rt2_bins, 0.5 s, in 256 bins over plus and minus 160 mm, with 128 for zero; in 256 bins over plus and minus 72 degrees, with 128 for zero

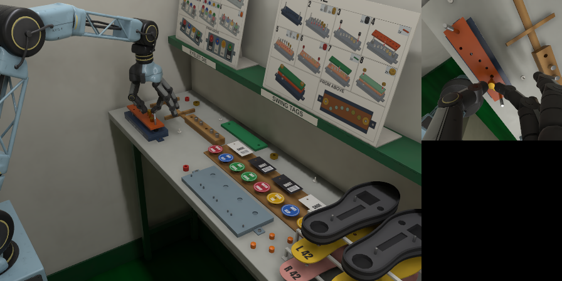R 698 259 97, 0 -1 -100, 79 -62 1, 11, tips 0 -19 176, 30 95 176, 0 15 178, -30 95 176. Base. Camera 68 -1015 783, 50 70 -51, 81 -58 -1

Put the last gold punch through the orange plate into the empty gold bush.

0 130 132 127 128 128 128 255 128 128 128 128 128 128 128 128 128 128 128 128 128 128 128
